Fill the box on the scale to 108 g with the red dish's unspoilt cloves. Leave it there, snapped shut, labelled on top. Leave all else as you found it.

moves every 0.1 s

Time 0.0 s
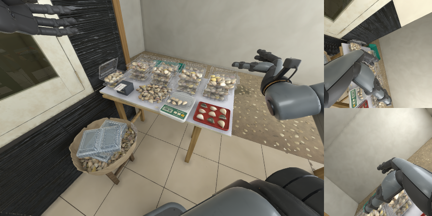C543 R577543363456506590589488544096t517487622i529606624m506607625r482607621e606593242 L440504346585498552546457423096t517513622i529394624m506393625r482393621e376554246 E478544

hold
E510500
E535502
E568503
E597505
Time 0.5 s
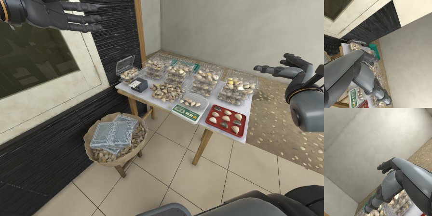C544 R592542352467506594594488533096t517487622i529606624m506607625r482607621e607593229 L454504353591498541536457418096t517513622i529394624m506393625r482393621e378553261 E485544

E612506
E608506
E587504
E553502
hold
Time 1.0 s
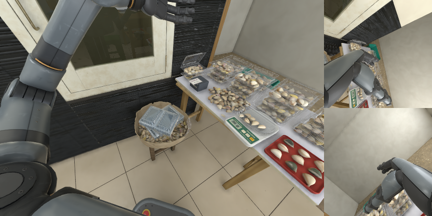C545 R639542289519506598598488482096t517487622i529606624m506607625r482607621e590592175 L521504359599498490490457410096t517513622i529394624m506393625r482393621e408553318 E515546

hold
hold
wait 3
R500499500 L500499500
R500496500e500496500 L500496500e500496500
R500490500e500490500 L500490500e500490500
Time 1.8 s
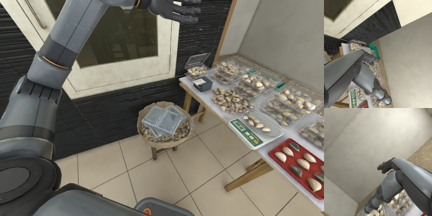C545 R640542287521506598597488480096t517487622i529606624m506607625r482607621e589592174 L523504359599498488488457411096t517513622i529394624m506393625r482393621e410552320 E516546

R500484500e499484500 L500484499e500484500
R500478500e501479500 L500478499e500479500
R500473500e503476501 L500473500e501475501
R500473499e504476501 L500473500e501475501
R500479499e501480500 L500478500e500479500
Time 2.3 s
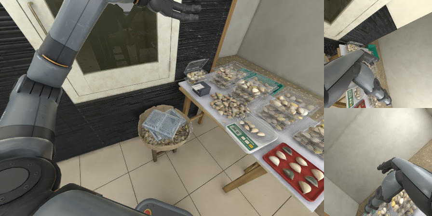C545 R640540287521506598597488480096t517487622i529606624m506607625r482607621e590591174 L523502358599498488488457411096t517513622i529394624m506393625r482393621e410552320 E516546

R500482500e499482500 L499482500e500482500
R500481501e499481500 L499482500e500482500
R500479500e500479500 L500479500e500479500
R500479500e500479500 L500478500e500478500
R500480500e499480500 L500480500e500480500
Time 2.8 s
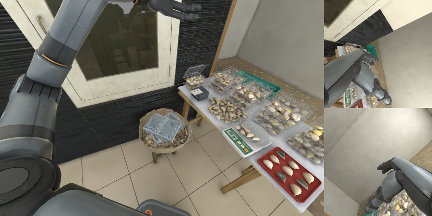C545 R640540287521506598597488480096t517487622i529606624m506607625r482607621e590590174 L523502358599498488488457411096t517513622i529394624m506393625r482393621e411551320 E516546

R500479500e500479500 L500479500e500479500
R499479500e500479500 L500479500e500479500
R500480500e499480500 L500480500e500480500
R500481499e498480499 L500482500e499481499
R500485500e496482498 L500485500e498483498
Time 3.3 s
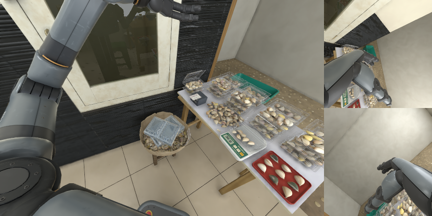C545 R640541287521506598597488480096t517487622i529606624m506607625r482607621e590591174 L523503359599498488488457411096t517513622i529394624m506393625r482393621e410551320 E516546

R500492500e496488499 L500492500e498489499
hold
hold
L500499500
hold
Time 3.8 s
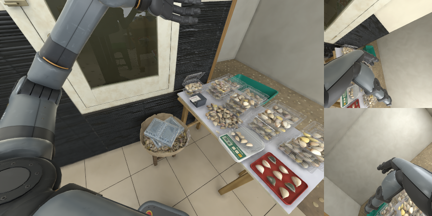C545 R640542287521506598597488480096t517487622i529606624m506607625r482607621e589592173 L523504358599498488488457411096t517513622i529394624m506393625r482393621e410553319 E516546

hold
B500500498
B502500491
B505500480
R501500500 B508500468
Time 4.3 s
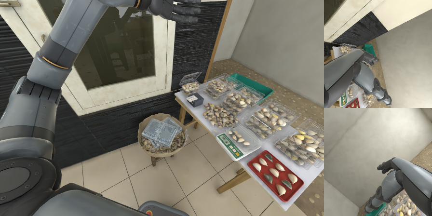C545 R640542287521506598597488480096t517487622i529606624m506607625r482607621e589592174 L523504358599498488488457411096t517513622i529394624m506393625r482393621e410553320 E516546

L503501501 B510500458
B511499449
R501500499 B513499440
L501499499 B516499434
R501500499 B517499430
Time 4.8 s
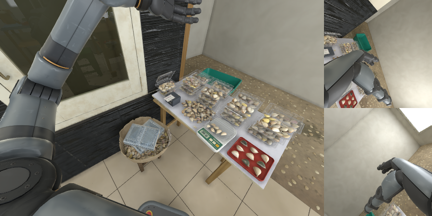C545 R640542286521506598597488480096t517487622i529606624m506607625r482607621e590592175 L523504358599498488488457411096t517513622i529394624m506393625r482393621e407553317 E516546

B518499425
R500500499 B518499421
B519498420
B519498421
B518498424
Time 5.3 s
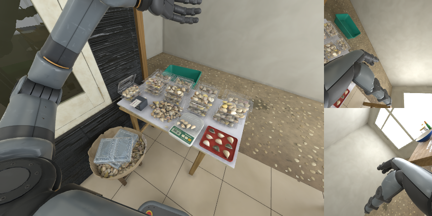C545 R640542286521506598597488480096t517487622i529606624m506607625r482607621e588592173 L523504358599498488488457411096t517513622i529394623m506393625r482393621e410553320 E516546

B517499428
B516499433
B515499438
B513499446
B511499455
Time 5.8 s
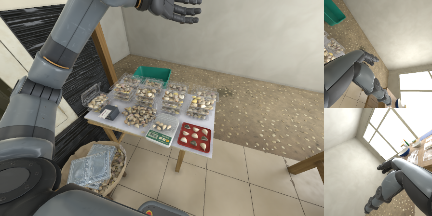C545 R640542286521506598597488480096t517487622i529606623m506607625r482607621e588592173 L523504358599498488488457411096t517513622i529394623m506393625r482393621e410553320 E516546

R499499501 B508499464
L498499499 B506499474
B503499485
R499500501 L498500500
hold
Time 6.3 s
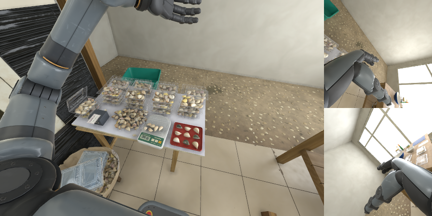C545 R640542287521506598597488480096t517487622i529606623m506607625r482607621e589592173 L523504358599498488488457411096t517513622i529394623m506393625r482393621e410553320 E516546

hold
hold
hold
B500500500
Rm500491501r500497501
Rm500466493r502477499
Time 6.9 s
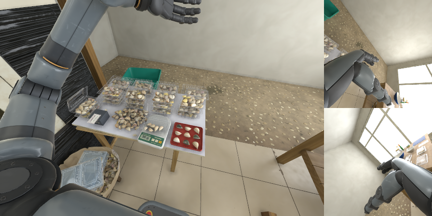C545 R640542287521506598597488480096t517487622i529606623m506605625r482606621e589592174 L523504359599498488488457411096t517513622i529394623m506393625r482393621e410553319 E516546

Ri500499500m500445472r505443481
Rm500449457r505440456
Rm500472462r503460450
Rm500491479
Rm500497492r500498487
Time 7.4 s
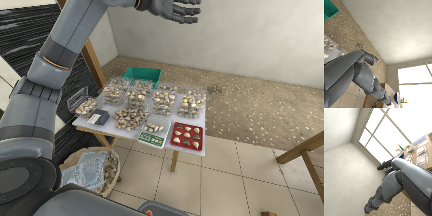C545 R640542287521506598597488480071t517487622i529605624m506545580r487540573e589592174 L523504358599498488488457411096t517513622i529394623m506393625r482393621e410553319 E516546

Rm500499494r500500495
R498500502502498502500t500502501i500499501m500500496r500501496 L499500501497500498500t500499500r500502500
R490502508507493508500 L496503502490501492500t500495502i500503501m500502500
R481503514512488516500t500503501i500496501r500500499 L493506505481502486500t500497501m500503500r500503500
R472504521517482523500i499493502 L490508507472503480500t500497501i500504501m500505500r500504500
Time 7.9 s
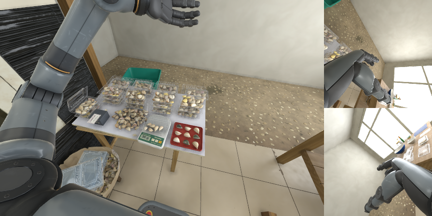C545 R635543290511498599599502489068t517489623i529603624m506544575r487540567e588595176 L521505360598485488482445418096t517509623i529396624m506395625r482395621e409557319 E516546

R467506525521478528500t500503501i500496501e493515510 L487510509467503476500t500495501i499506501m500505500r500505500
R468508523523478531500t500504501i500498500e490516510 L484512512465503475500m500505500r500505500
R470509520522479532500t500506502i500494501m500500499r500500499e487517510 L481514514464502474500t500494500i500505500m500505500r500505500
R473510517521479533500t500501500i500501499m500500499r500500499 L477516517464502474500t500496500i500503500m500505500r500505500
R477511514521480534500t500504500i500497500m500499500r500501500 L474517519465502475500t500497500i500503500m500505500r500505500
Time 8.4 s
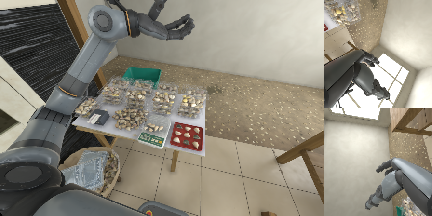C545 R618545301486456589577551537059t517494624i528596626m506544574r487540566e582604181 L511510367579440510446423467083t517502624i528404625m506402625r483403621e409577312 E516546

R480512511520481535500t500501499i500498499m500500501r500500501 L471519521465501475500t500496500i500503500m500505500r500505500
R483513509518482535500t500505500i500496500 L468520521465501475500t500496500i499507500m500505500r500505500
R487514508517482536500i500496500 L466522522465501474500t500496500i500503500m500505500r500505500
R491515507517483538500t500504500i500495500 L464523523466500474500t499496500i500505500m500505500r500505500
R495515507516484539500t500504500 L463524523468500475500t499496500m500505500r500505500
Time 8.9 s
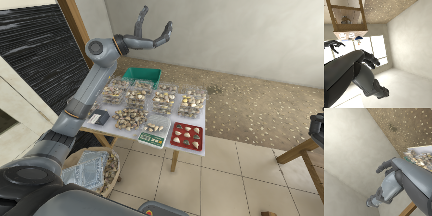C545 R610551305500425566522565573053t517499624i528592625m506544575r487540567e570612187 L494520379550430551416447510072t517498624i528410625m506409624r484410621e408593300 E516546

R497513507515484538500i500496500e470517521 L462523521470500476500t500493500i499507500m500505500r500505500
R499514507514484539500t500504500i500495500e483509511 L462524519471499476500t500496500i500503500m500505500r500505500
R503515507512485540500t500507500i500495500e490504506 L461525517472499476500t500494500i499506500m500505500r500505500
R506516508511486540500t500503500i500495500e491504508 L461525515473499476500t500497500m500505500r500505500
R507516510511486541500t499506500i499495500 L460526514474498476500t500494500i499507500m500505500r500505500
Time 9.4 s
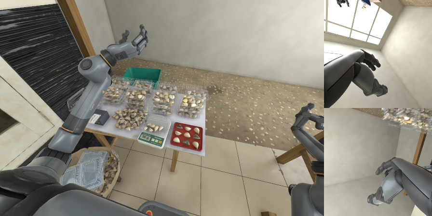C545 R612558309542425552458535584042t517506624i527585625m506544575r487540567e559618194 L472534391522453586403501525057t517490624i527417625m506417625r484417621e406601289 E516546

R507517512509487541500t500502500i500495500 L460527512475498476500t500497500i500504500m500505500r500505500
R507517514508487541500t500506500i500495500 L460528510476497476500t500494500i500505500m500505500r500505500
R506518515507488541500t500502500i500496500m500500499r500500499 L461529507477497477500t500497500i499505500m500505500r500505500
R506519516506489542500t500510499i499488498m500500497r500500497 L460530505478496477500t500496500i499506500m500505500r500505500
R504519518505489543500t500499500i500497500m500500499r500500499 L460530502480496476500t500496500m500504500
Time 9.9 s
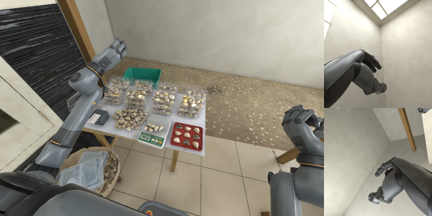C545 R617570317575470558434469569031t517512624i526576625m506544574r487540566e558620200 L447553398504496600417556505042t517484624i526426625m506425625r485426621e402604277 E516546

R501520519504490543500t500504500i500497500m500500501r500500501 L460531500481495476500t500496500i500503500m500503500r500503500
R498522520502491543500t500503500 L461533498481495477500t500495500m500502500
R494524521501491543500t500504500i500498500m500500501r500500501 L461532495482494477500t500495499i500504499m500502500
R490525522499492544500t500505500 L462533493483494477500t500499500i500501500m500501500
R486526521497493544500t500505500i500498500 L462534491484493478500t500499500
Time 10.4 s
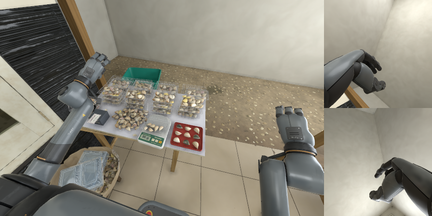C545 R616584328567523570464427558025t517517624i526572625m506544575r487540567e561621206 L427570396500527596446581477032t517478624i526430625m506429625r485429621e398605263 E516546

R480528521496494543500i500497500 L463535489485493478500i500499500
R476530520494495543500t500501500i500501500e507501512 L464534487486492479500
R471531517492496541500t500503500i500498500e520498505 L465535485486492479500
R469533514491497540500t500501500i500501500e521497503 L466535483487491479500
R466533511490498537500e507500508 L467535481488491480500
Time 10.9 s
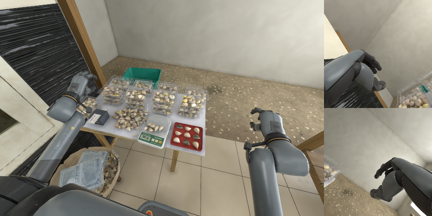C545 R601602339521569570520427565019t517521624i526570625m506544575r487540567e566622211 L407590389504552585487585449032t517478624i526430625m506429625r485429621e397605249 E516546

R463532508488498535500e503500508 L467537480489491481500
R461532505487499532500e501501507 L467537479490490481500
R461532502486500530500e504500505 L469536477490490481500
R461532498485500527500e501500504 L471536476491490482500
R462531496485500525500e498501504 L471536476491489483500
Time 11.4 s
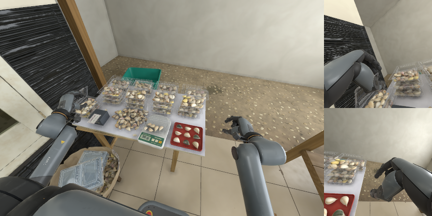C545 R576622341468581549555474580019t517522624i526571625m506544575r487540567e566622215 L388612375513566574531568434032t517478624i526430625m506429625r485429621e400605236 E516546

R462530496486500524500e502500503 L472535477492490484500
R466527496487500521500e500500503 L476531479493491485500
R476519497490500514500e498500503 L483521485495494490500
R486512498494500509500e503500502 L490513491496496494500
R494505499e505500500 L496505496
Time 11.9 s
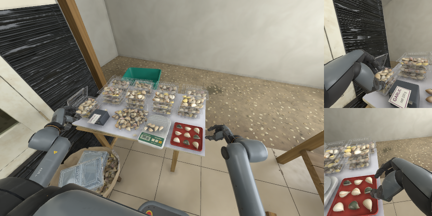C545 R560634339443575533558508581019t517522624i526571625m506544575r487540567e566622216 L378626366518570569554551433032t517478624i526430625m506429625r485429621e401604230 E516546

hold
L500499500
hold
R500501500
R498504498499503499500
R495507496498507497500
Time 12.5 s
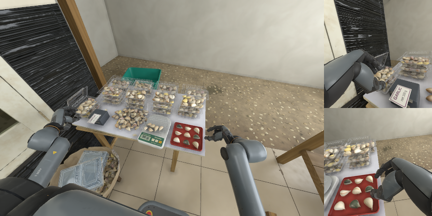C545 R559635338442575533559510580019t517522624i526571625m506544575r487540567e565622216 L377627365519571568555550433032t517478624i526430625m506429625r485429621e401603230 E516546

R492511494497510496500e489500492
R490514492496512495500e493499491
R489515491496513494500e492500492
R489515492497514495500e493501494
R490513493497513495500e497500497
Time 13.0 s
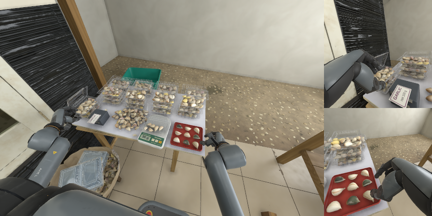C545 R555642335456581539575509566019t517522624i526571625m506544575r487540567e560623211 L377627365519571568555550433032t517478624i526430625m506429625r485429621e401604230 E516546

R491511494497510496500e500499500
R494507496498506497500e503499501
R497504498499503498500e505500501
Re504500501
hold
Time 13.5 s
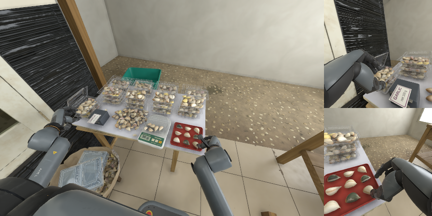C545 R552646332466585541584507555019t517522624i526571625m506544575r487540567e562622212 L377627365519571568555550433032t517478624i526430625m506429625r485429621e401604230 E516546

hold
R495508505499502502500e503501507
R491517509498504503500e506501514
R492521509498504502500e503501512
R495520506498503501500
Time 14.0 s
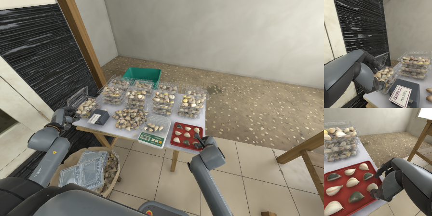C545 R549652335466585540585510551019t517522624i526571625m506544575r487540567e563623215 L377627365519571568555550433032t517478624i526430625m506429625r485429621e401604230 E516546

R497517503 L500500500
R498514501
R500509500
hold
hold
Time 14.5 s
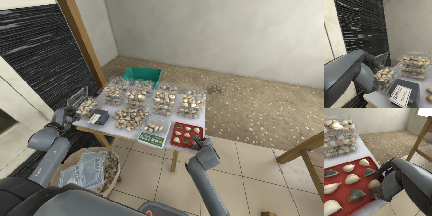C545 R548658336466585541586511550019t517522624i526571624m506544575r487540567e562623217 L377627365519571568555550433032t517478624i526430625m506429625r485429621e401604230 E516546

Rt500503500i500499501
Rt500505500i500497501
Ri500496500
Rt499505500i499494500
Rt499504500i499493500
Rt500504500
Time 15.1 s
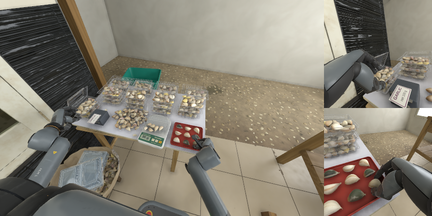C545 R548658336466585541586511550011t517527624i525566625m506544575r487540567e562623217 L377627365519571568555550433032t517478624i526430625m506429625r485429621e401604230 E516546

Rt500501499i500497499
Rt500506498i499493497m500500499r500500499
Rt501511497i499489496m500500497r500500497
Rt501514497i499487496
Rm500500497r500500497
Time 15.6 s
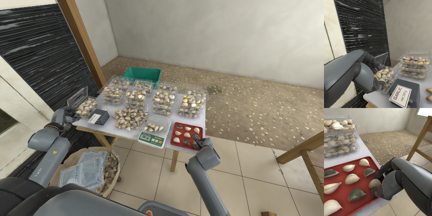C545 R548658336466585540586511550009t517528623i525564625m506544573r487540565e562623217 L377627365519571568555550433032t517478624i526430625m506429625r485429621e401604230 E516546

R500502500500500500500m500500497r500500497
Rm500500497r500500497
Rm500500497r500500497
hold
R501500500m500500497r500500497
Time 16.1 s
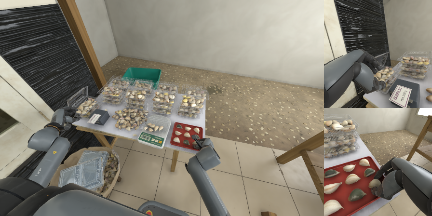C545 R548658336465585541586511550008t516529624i525564625m506544568r487540560e562623217 L377627365519571568555550433032t517478624i526430625m506429625r485429621e401604230 E516546

R501492500
R498482501500499500500
R487475506501495500500t503509498i499491498m500500497r500501498e508499510
R475473512503491499500t503505499i500495499r500501499e513499517
R466477516504488499500m500501499r500502500e512499523
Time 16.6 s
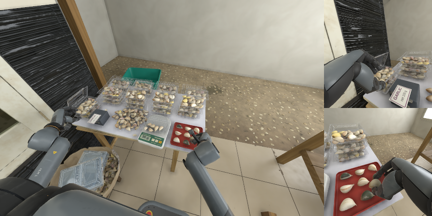C545 R540647340462584539581509558009t516529624i525564625m506544564r487541557e564623221 L377627365519571568555550433032t517478624i526430625m506429625r485429621e401604230 E516546

R460481519504487500500i499494498e505499525
R458483520504486500500i500493498m500500501e499499526
R457483520505485500500e505496530
R456485521505484500500t501508498i499492498e511494534
R458489521505484499500t502509498i499491497m500500499r500500499e505493532
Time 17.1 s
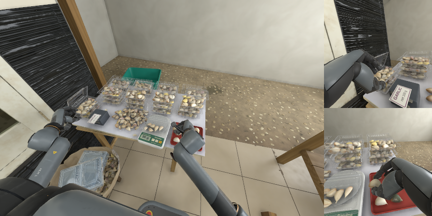C545 R517638351453581534562502578009t516528624i525564625m506544565r487542558e568621236 L377627365519571568555550433032t517478624i526430625m506429625r485429621e401604230 E516546

R457493521505484500500t502511497i499489496e506491533
R458497520505484500500t503512497i499488496e508488534
R461500519505484500500t503513496i499488496e503489531
R463500518505485500500e501488530
R472500514504488500500m500501499e505487526
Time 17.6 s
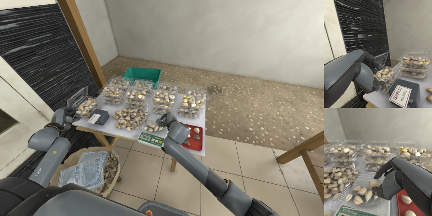C545 R495637360445579527537494593009t516529623i525564625m506544564r487542557e569615254 L377627365519571568555550433032t517478624i526430625m506429625r485429621e401604230 E516546

R483500509503492500500r500501499e504490517
R493500504e501496507
Rt503511498i499490497
Rt502507499i499493498
Rt502506499i499495499m500499501r500499501
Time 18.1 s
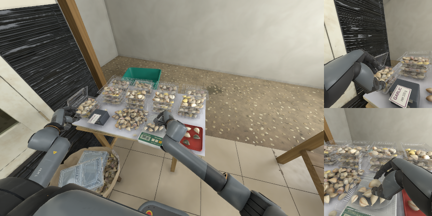C545 R491637362444579526532493594010t516528624i525564625m506545563r486543556e570613259 L377627365519571568555550433032t517478624i526430625m506429625r485429621e401604230 E516546

R500501500m500499502r500499502
R500508499
R500514498
R501516497
R501515498500501500500t501504499i499495499
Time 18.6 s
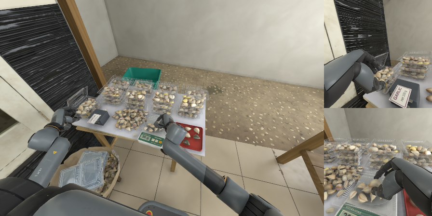C545 R492643361444579526533493594010t517528624i525564625m506544565r487542558e569614257 L377627365519571568555550433032t517478624i526430625m506429625r485429621e401604230 E516546

R501510499t501502500i500498500
Rt500499500i500501500
Rt500499500i500501500
Rt500498500i500502500
Rt500497500i500503500
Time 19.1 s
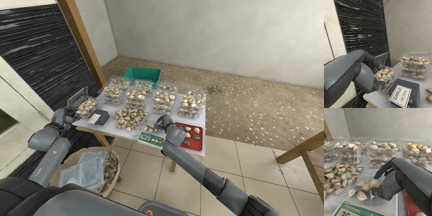C545 R492645361444579526533493594013t517526624i525566626m506544565r487542558e569615256 L377627365519571568555550433032t517478624i526430625m506429625r485429621e401604230 E516546

Rt500496500i500504500
Rt500498500m500499504r500499503
Rm500500506r500499505
Rm500499507r500499505
Ri500499500m500500506r500499505
